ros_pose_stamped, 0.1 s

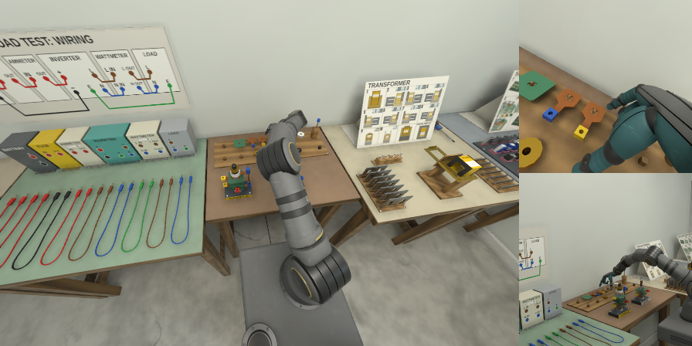R 645 -7 50, 0 39 -92, 100 -2 -1, 57, tips 13 -8 104, 13 87 104, 5 37 62. Base. Head -10 52. Camera 14 146 613, 61 -11 -79, -17 -99 0
pose: {position: {x: 0.6455, y: -0.0071, z: 0.0500}, orientation: {x: -0.701, y: -0.685, z: -0.139, w: 0.143}}
gripper: {position: 0.0573}
thumb: {thumb_x: 0.0125, thumb_y: -0.0082, thumb_z: 0.1037}
index: {index_x: 0.0127, index_y: 0.0869, index_z: 0.1045}
middle: {middle_x: 0.0054, middle_y: 0.0366, middle_z: 0.0620}
base: {forward: 0.0000, left: 0.0000, turn_left: 0.000}
head: {pan: -0.173, tilt: 0.909}

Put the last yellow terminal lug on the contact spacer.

pose: {position: {x: 0.6658, y: 0.0026, z: 0.0436}, orientation: {x: -0.700, y: -0.685, z: -0.142, w: 0.140}}
gripper: {position: 0.0572}
thumb: {thumb_x: 0.0126, thumb_y: -0.0082, thumb_z: 0.1037}
index: {index_x: 0.0128, index_y: 0.0865, index_z: 0.1046}
middle: {middle_x: 0.0054, middle_y: 0.0366, middle_z: 0.0621}
base: {forward: -0.0002, left: 0.0000, turn_left: 0.000}
